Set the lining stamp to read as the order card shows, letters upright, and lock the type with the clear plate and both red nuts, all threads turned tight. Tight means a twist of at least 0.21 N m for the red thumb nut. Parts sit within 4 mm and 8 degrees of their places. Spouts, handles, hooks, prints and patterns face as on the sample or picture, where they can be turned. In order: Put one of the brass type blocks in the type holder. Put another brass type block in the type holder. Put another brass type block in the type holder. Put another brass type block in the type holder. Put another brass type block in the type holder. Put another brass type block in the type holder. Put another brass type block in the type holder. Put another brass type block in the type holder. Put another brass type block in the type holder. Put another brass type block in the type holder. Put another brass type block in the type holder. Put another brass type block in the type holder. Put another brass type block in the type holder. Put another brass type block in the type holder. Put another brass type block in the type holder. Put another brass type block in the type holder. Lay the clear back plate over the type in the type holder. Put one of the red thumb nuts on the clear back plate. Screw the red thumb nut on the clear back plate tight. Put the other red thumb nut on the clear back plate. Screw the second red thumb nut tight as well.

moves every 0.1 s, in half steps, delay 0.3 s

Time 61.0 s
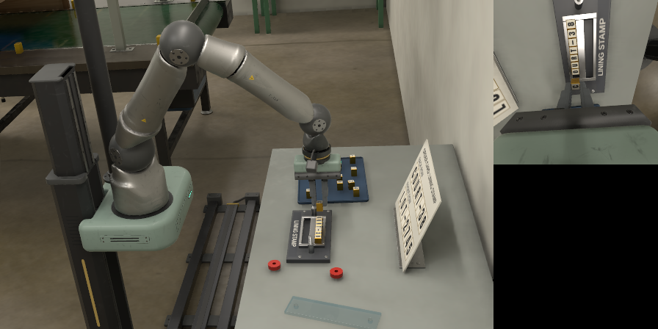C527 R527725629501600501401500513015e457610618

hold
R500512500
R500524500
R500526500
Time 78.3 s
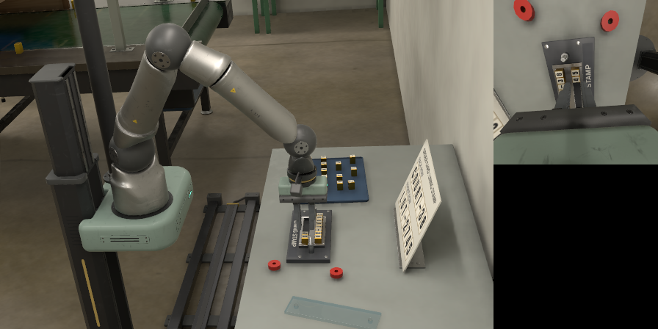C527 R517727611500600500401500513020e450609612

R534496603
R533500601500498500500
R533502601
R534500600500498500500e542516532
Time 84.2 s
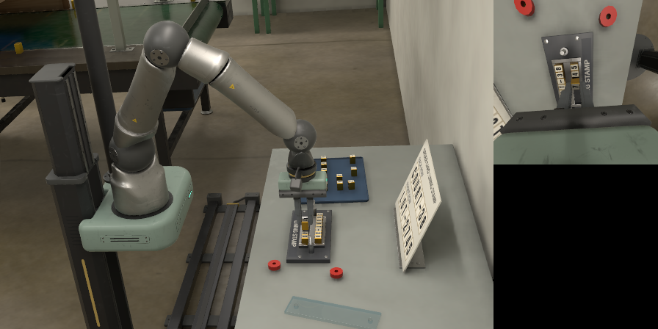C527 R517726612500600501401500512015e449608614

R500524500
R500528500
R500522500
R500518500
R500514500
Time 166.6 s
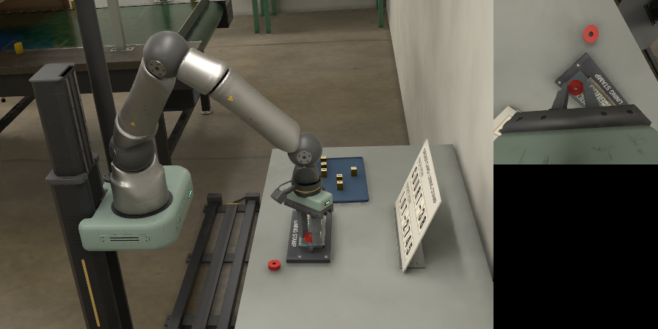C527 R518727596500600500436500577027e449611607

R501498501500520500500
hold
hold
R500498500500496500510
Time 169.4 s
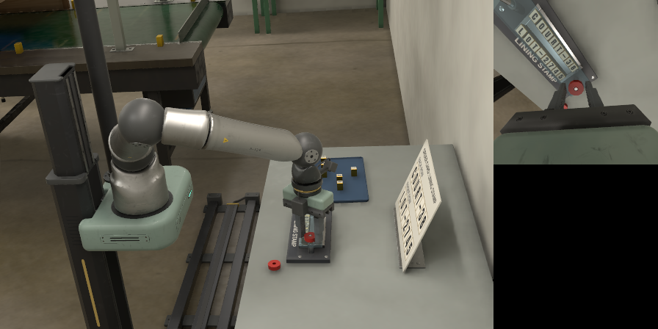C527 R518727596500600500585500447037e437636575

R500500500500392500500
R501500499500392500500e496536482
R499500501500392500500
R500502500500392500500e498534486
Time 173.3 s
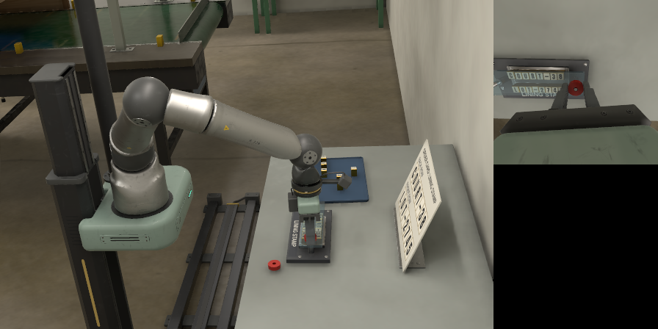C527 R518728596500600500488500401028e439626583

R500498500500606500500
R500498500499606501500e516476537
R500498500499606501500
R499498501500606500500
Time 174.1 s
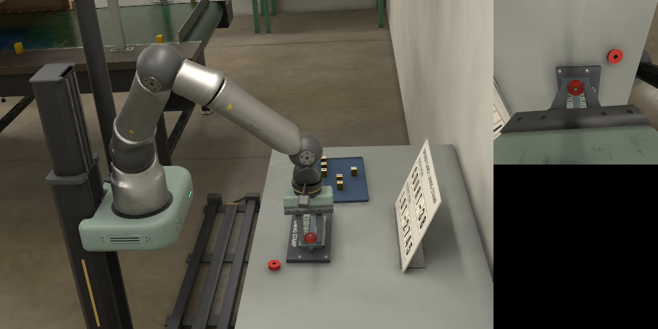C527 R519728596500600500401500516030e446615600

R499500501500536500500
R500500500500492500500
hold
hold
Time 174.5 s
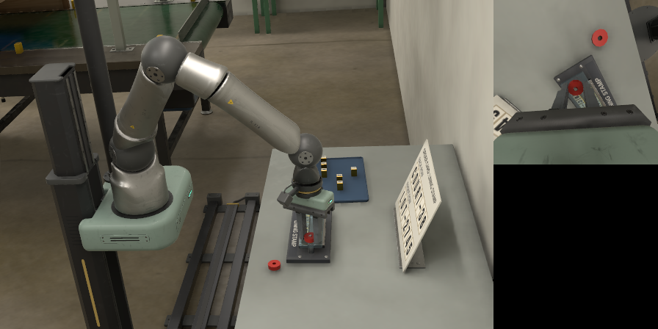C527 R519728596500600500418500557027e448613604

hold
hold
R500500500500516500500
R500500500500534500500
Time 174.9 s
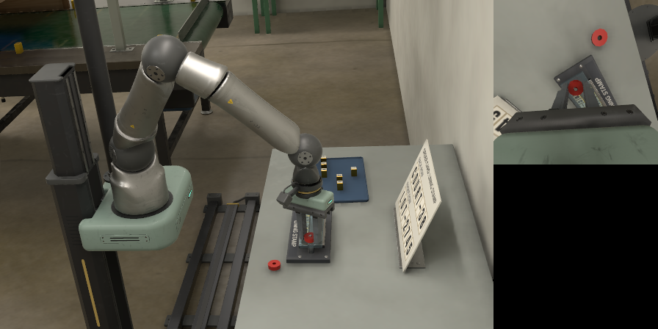C527 R519728596500600500417500556027e448613604

R500500500500544500500e504496510
R500500500500544500500
R499500499500534500500
R500500500500522500500
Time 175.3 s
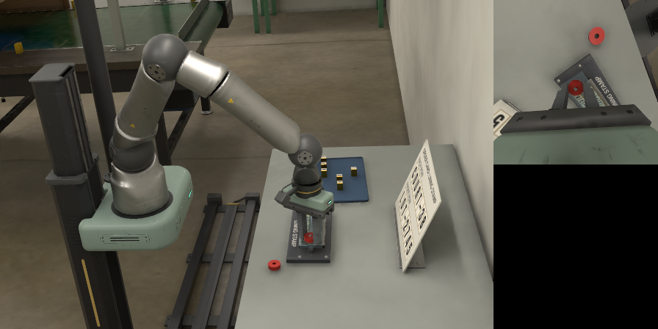C527 R519728596500600500423500564027e449612605

R500500500500518500500
R500500500500516500500
R500500500500516500500
R500500500500516500500
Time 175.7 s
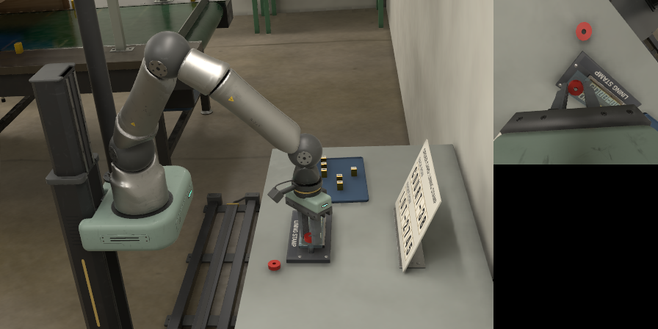C527 R519728596500600500440500580029e450611607

hold
hold
R500500500500526500500
R500500500500548500500e505496511
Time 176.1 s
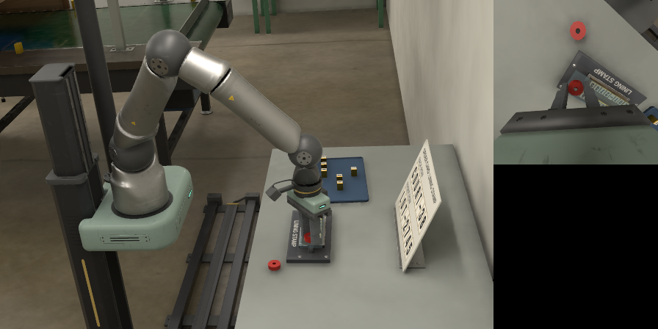C527 R519728596500600500450500587029e450611608

R500500500500554500500
R500500500500552500500
R500500500500532500500
hold
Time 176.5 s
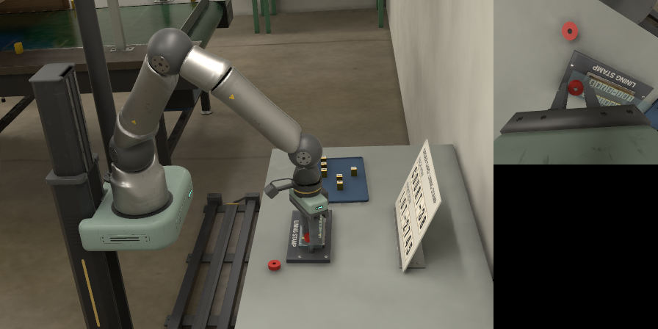C527 R519728596500600500467500594029e451611610

hold
R499500501500500500510e503498509
R499500501500490500500e507496513
R501498501500454500500e501498501
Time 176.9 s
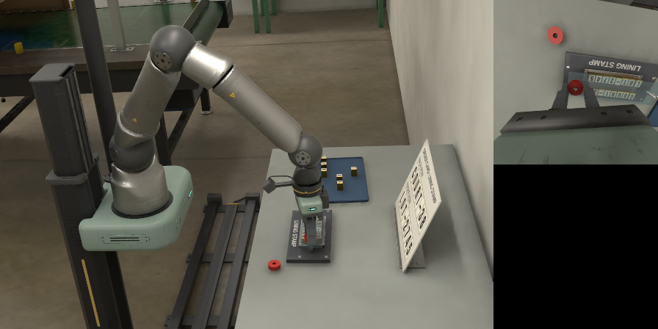C527 R519728596500600500491500600027e452610612

R500500500500418500500
R499500499500402500500
R500500500500400500500e485510470
R501500501500400500500
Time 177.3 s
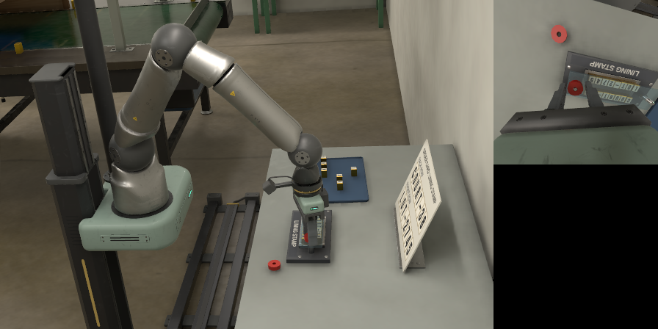C527 R519728596500600500475500597037e452609613

R500500500500400500500
R500500500500400500500e484514466
R500500500500400500500
R500500500500400500500e484518463
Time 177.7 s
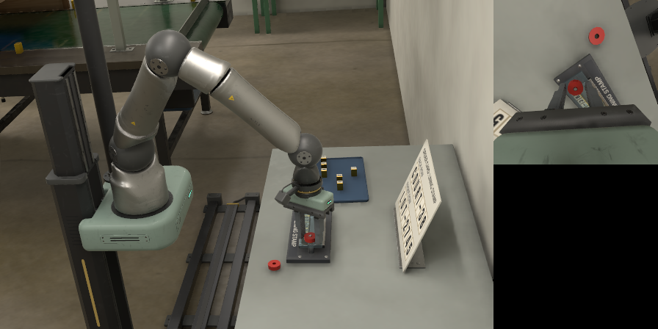C527 R518728596500600500420500560037e450611607

R500500500500400500500
R499502499500400500500
R500500500500406500500e485520467
R501500501500442500500
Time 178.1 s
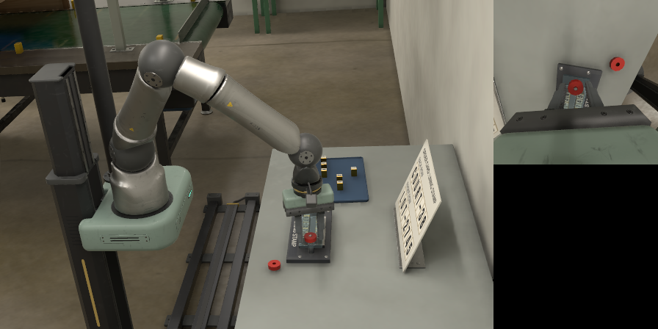C527 R519728596500600500403500478037e446615600

R500500500500482500500
hold
hold
R500500500500522500463
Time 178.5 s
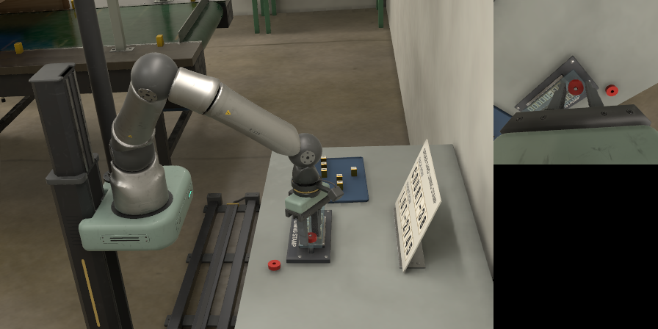C527 R518728596500600500435500424037e443618593

R500500500500542500500
R500500500500550500500
R500500500500552500500e507492513
R500500500500552500500
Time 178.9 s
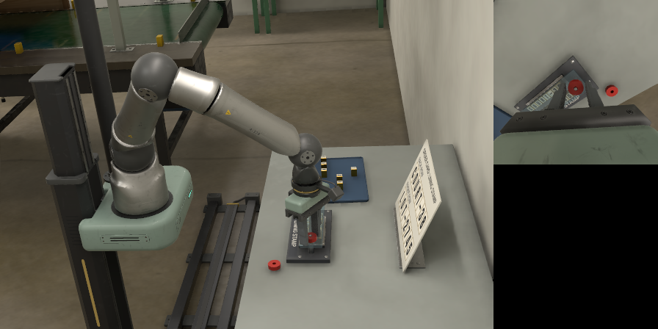C527 R518728596500600500431500428027e444618594

R500500500500548500500
R500500500500536500500
R500500500500524500500
R500500500500518500500
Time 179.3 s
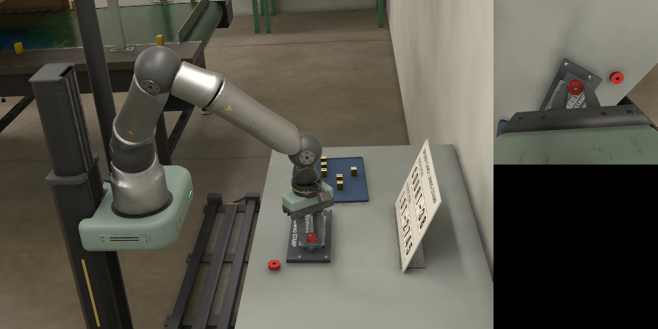C527 R518728596500600500409500459030e445616598

R500500500500516500500
R500500500500516500500
R500500500500520500500
R500500500500532500500
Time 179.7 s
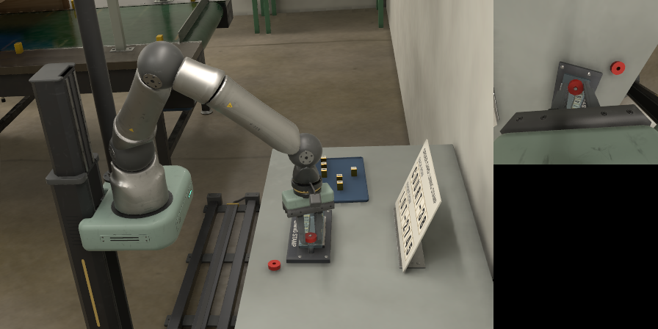C527 R518728596500600500402500479028e446614600

R500500500500542500500e504496510
R500500500500550500500
R499500499500550500500
R499500499500532500500
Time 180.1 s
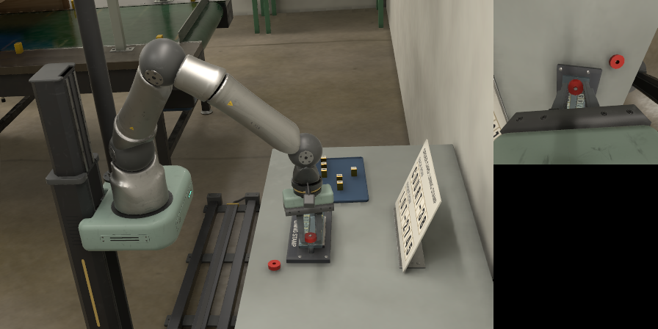C527 R518728596500600500400500496027e447613602

hold
hold
R500500500500524500500
R500500500500548500500
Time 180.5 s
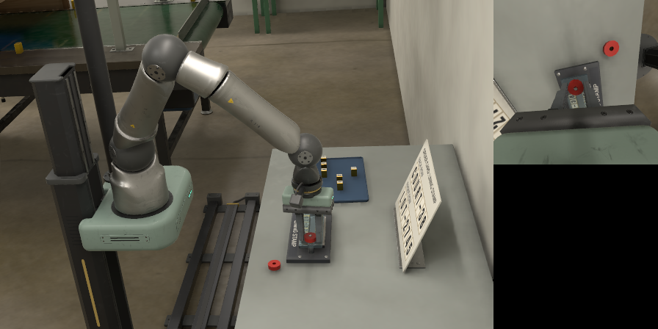C527 R519728596500600500404500526029e448612605

R500500500500556500500e507496513
R500500500500552500500
R499500499500532500500
hold
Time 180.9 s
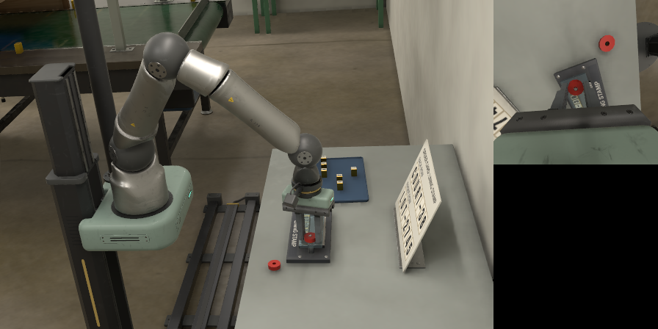C527 R519728596500600500410500544030e449612607

hold
R499500501500520500500
R499500501501540501500
R499500501501546501500
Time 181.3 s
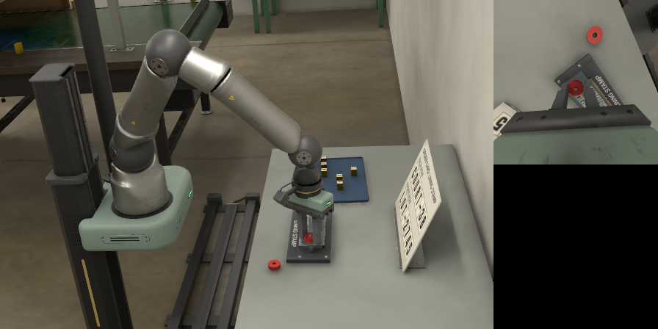C527 R519728596500600500424500565028e450611608

R497500500500546500500
R499500501500530500500
hold
hold
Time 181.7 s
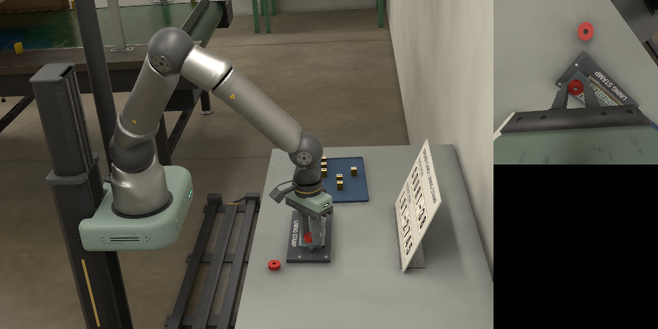C527 R519728596500600500437500577028e451610610

R499500501500504500510
R499500501500502500509
hold
hold
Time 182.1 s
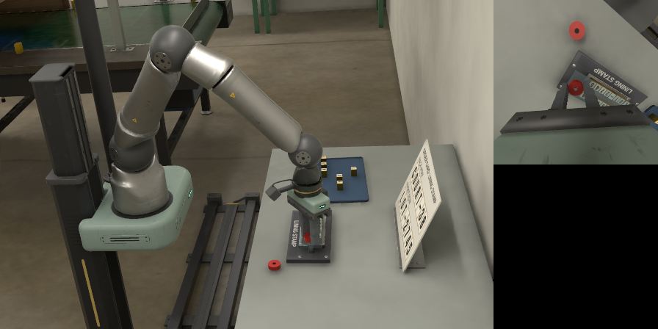C527 R519728596500600500450500587028e452610612

R500498500
R500486500
R499474499e484490501
R483472491500492500500
R465476484500482500508
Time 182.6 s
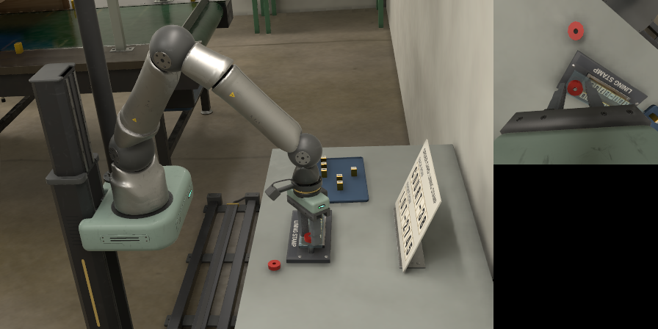C527 R518728596500600500451500587037e452610612

R452484479500474500500
R448496477500466500500
R448504475500464500500
R450508476501464501500
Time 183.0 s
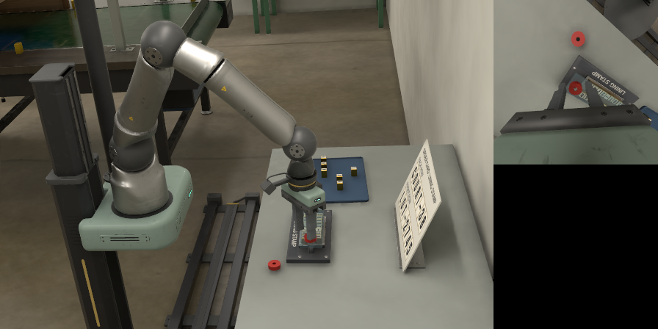C527 R514722594500600500446500584042e446607613

R454520478501464501500
R461534482499466501500e484508474
R473544489499472501500e495514472
R485544493500480500500
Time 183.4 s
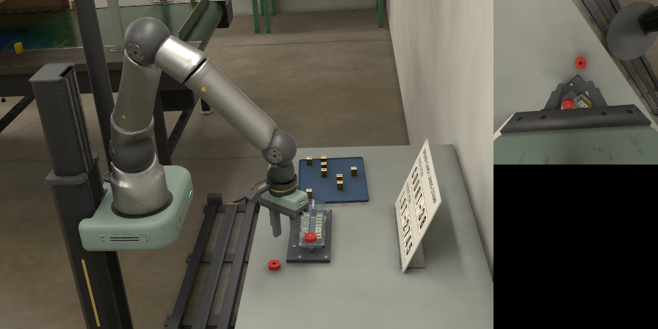C527 R503722589500600500425500566045e438604611

R494534497
R499518499500498500500
R500508500
hold
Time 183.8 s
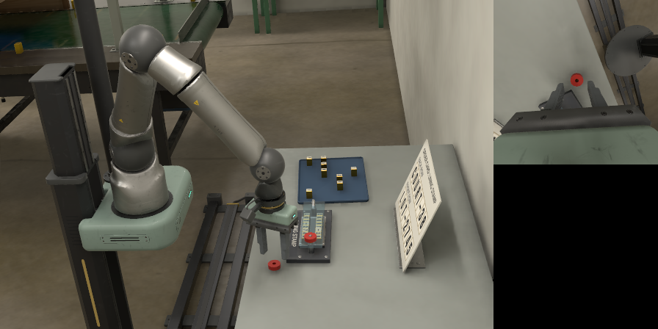C527 R497730586500600500413500550045e437607605

hold
hold
hold
R499514501
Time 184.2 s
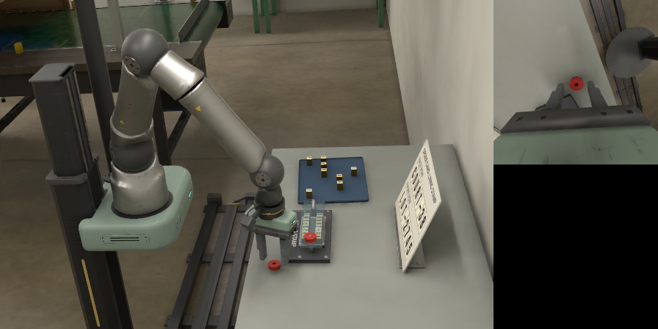C527 R496734586500600500412500548045e438608604

R497526503
R500524503
R499516501
hold
hold
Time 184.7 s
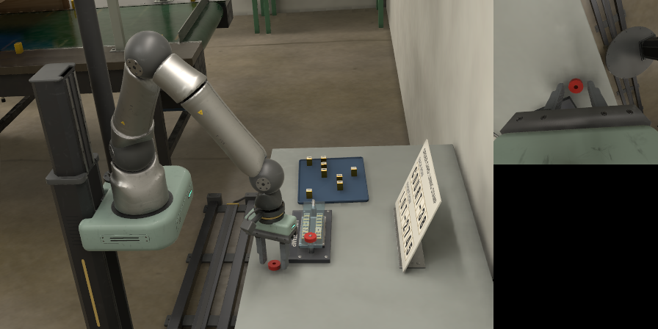C527 R496737586500600500412500548045e440609603

R500500500500500500460
R500500500500500500460
R500500500500500500466
hold
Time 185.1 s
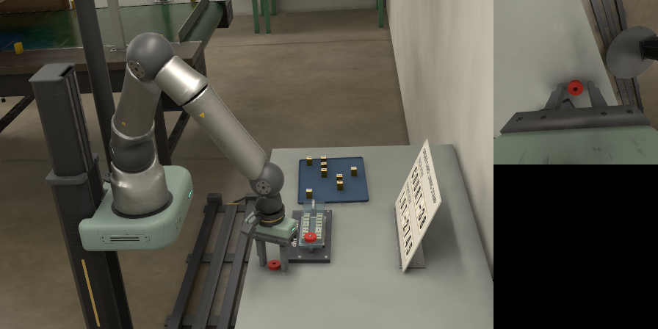C527 R496739586500600500412500548045e441610603

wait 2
R500482500
R503464503500498500500
R505446511500486500500
R511434520500474500500e470474526
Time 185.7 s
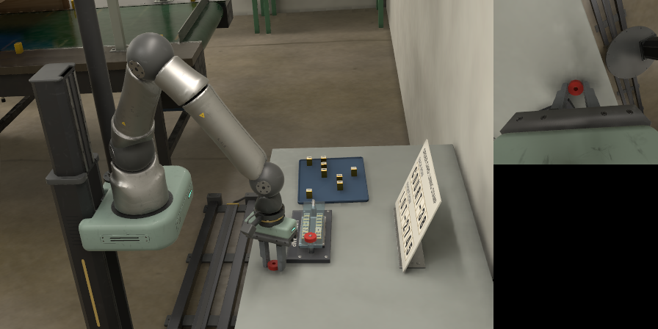C527 R496738586500600500412500548028e441610603

R519438534500468500500e477478525
R526452545500464500500
R531468553500462500500
R532480560501462501500
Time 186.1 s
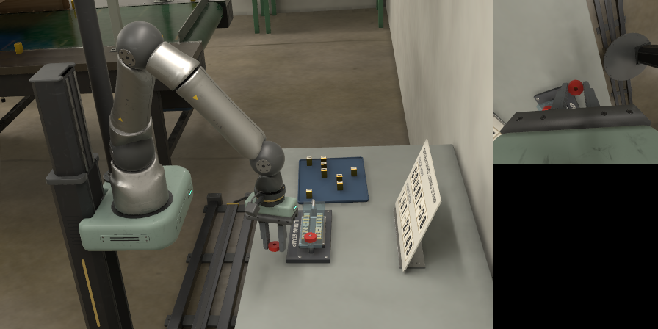C527 R498725589500600500406500535028e436605608

R535490563500464500500
R537496565500464500500
R535498563500464500500e523510498
R535500563501464499500
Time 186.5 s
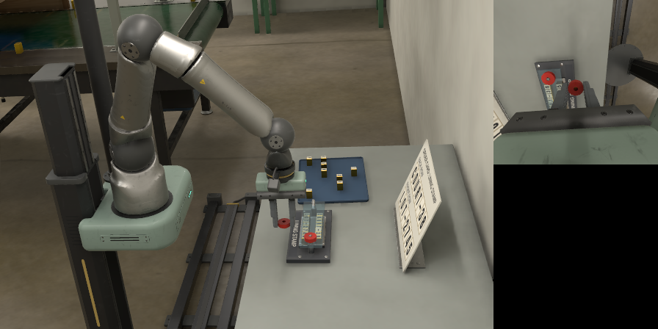C527 R505719602500600500400500507028e435603613

R534502565501464499500
R535502563500464500500
R535502563500464500500
R535504563500464500500
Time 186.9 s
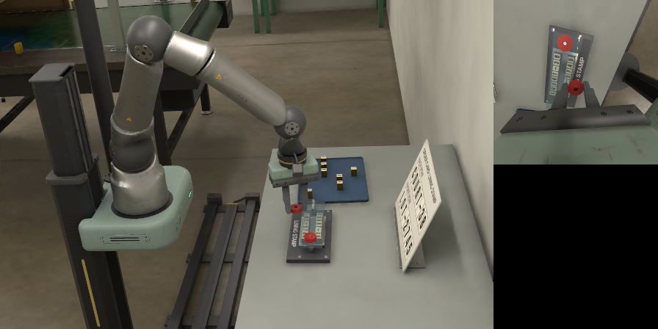C527 R513719616500600500402500479028e440604613

R532508557500474500500e537520498
R527512549500486500500
R515514530501494499500
R507512513
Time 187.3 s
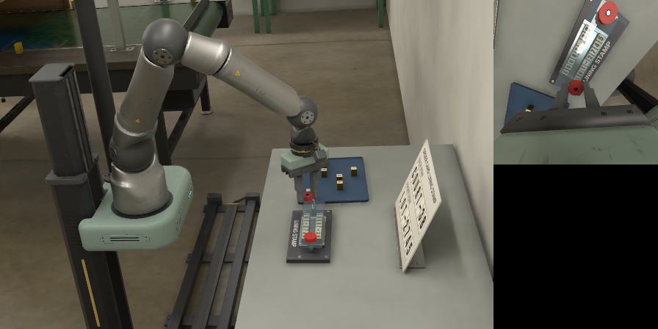C527 R521719630500600499412500453028e448607614

hold
hold
R500500500
hold
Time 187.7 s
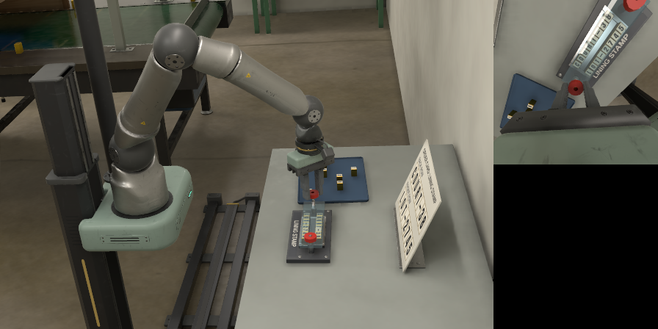C527 R524722636501600500414500449028e454610614

hold
R500504500
R501506499
R500510500
R500512500
R500516500
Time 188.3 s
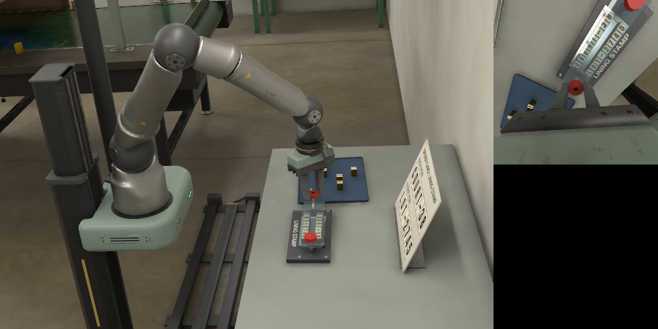C527 R524722636501600500414500450028e454610614

R500520500
R500512500
hold
hold
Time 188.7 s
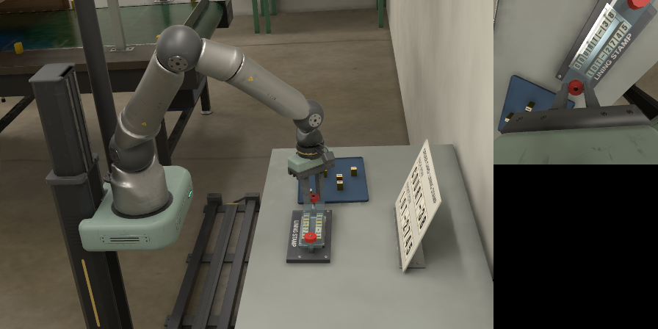C527 R524725636500600500414500449028e455611614

R500504500500538500500
R500504500500578500500e505490526
R500504500500592500500
R501504501500594500500
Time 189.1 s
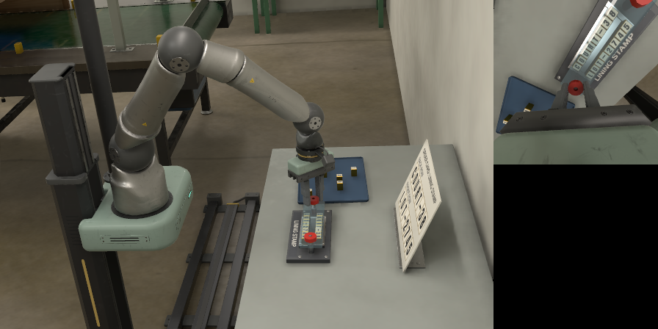C527 R524726636500600500412500453028e456611614

R501504501500594500500e505490531
R500504500500594500500
R500504500500594500500
R500502500500586500500
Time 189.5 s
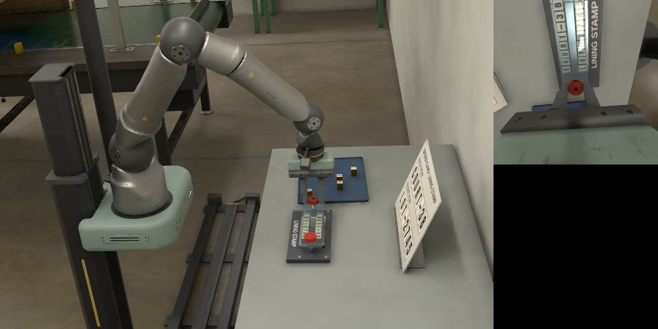C527 R524726636500600500402500521028e457608621

R501502501500554500500
hold
hold
hold
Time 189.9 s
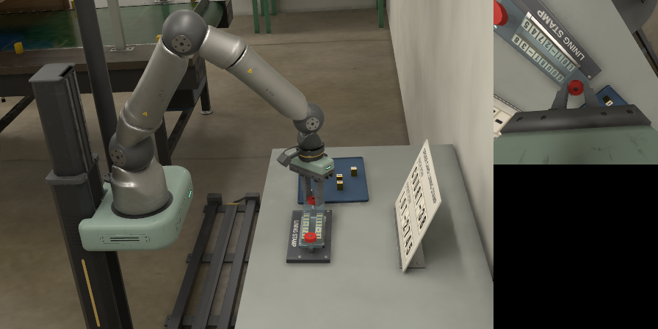C527 R524726636500600500431500572028e458606628

R500500500
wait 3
R500500500500498500510
R501502501500490500509
R500502500500454500500
R500500500500418500500
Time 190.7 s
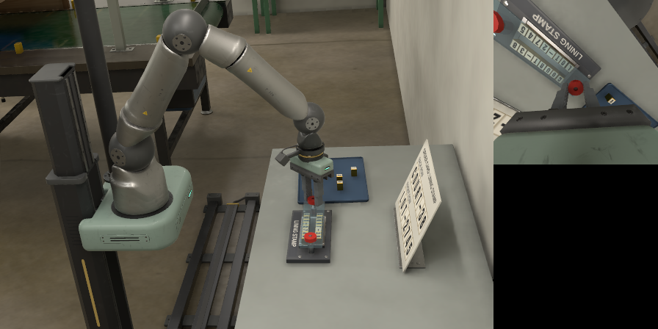C527 R524726636500600500437500578028e458606629

R499500501501402501500e495510463
R500500500501400501500
R500500497500400500500
R500500500500400500500e495512463
